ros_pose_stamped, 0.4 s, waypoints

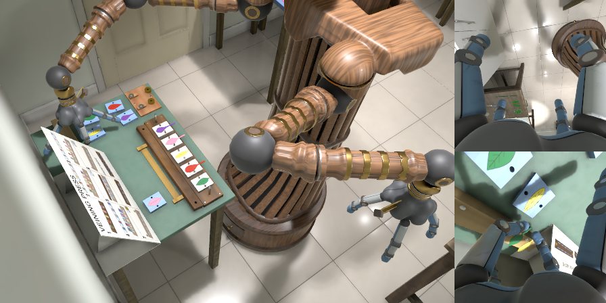R 801 -254 47, -2 24 -97, -10 97 24, 16, tips 0 -17 179, 145 0 159, 0 18 179, -146 0 157. L 149 626 345, 0 0 -100, 68 -74 0, 195, tips 0 110 179, 110 0 179, 0 -110 179, -110 0 179. Camera 831 803 1383, -31 -47 -83, -88 48 6
right_pose: {position: {x: 0.8008, y: -0.2544, z: 0.0468}, orientation: {x: 0.050, y: -0.991, z: -0.120, w: 0.003}}
right_gripper: {position: 0.0156}
right_thumb: {thumb_x: 0.0000, thumb_y: -0.0175, thumb_z: 0.1792}
right_index: {index_x: 0.1450, index_y: 0.0000, index_z: 0.1586}
right_middle: {middle_x: -0.0003, middle_y: 0.0177, middle_z: 0.1795}
right_ring: {ring_x: -0.1461, ring_y: 0.0000, ring_z: 0.1573}
left_pose: {position: {x: 0.1487, y: 0.6256, z: 0.3455}, orientation: {x: -0.931, y: -0.364, z: 0.000, w: 0.000}}
left_gripper: {position: 0.1954}
left_thumb: {thumb_x: 0.0000, thumb_y: 0.1098, thumb_z: 0.1788}
left_index: {index_x: 0.1098, index_y: 0.0000, index_z: 0.1788}
left_middle: {middle_x: 0.0000, middle_y: -0.1098, middle_z: 0.1788}
left_ring: {ring_x: -0.1098, ring_y: 0.0000, ring_z: 0.1788}

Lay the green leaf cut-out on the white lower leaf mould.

right_pose: {position: {x: 0.8013, y: -0.2531, z: 0.0383}, orientation: {x: 0.051, y: -0.991, z: -0.123, w: 0.006}}
right_gripper: {position: 0.0154}
right_thumb: {thumb_x: 0.0000, thumb_y: -0.0176, thumb_z: 0.1792}
right_index: {index_x: 0.1464, index_y: 0.0000, index_z: 0.1579}
right_middle: {middle_x: -0.0003, middle_y: 0.0178, middle_z: 0.1796}
right_ring: {ring_x: -0.1463, ring_y: 0.0000, ring_z: 0.1574}
left_pose: {position: {x: 0.1480, y: 0.6258, z: 0.3454}, orientation: {x: -0.931, y: -0.364, z: 0.000, w: 0.000}}
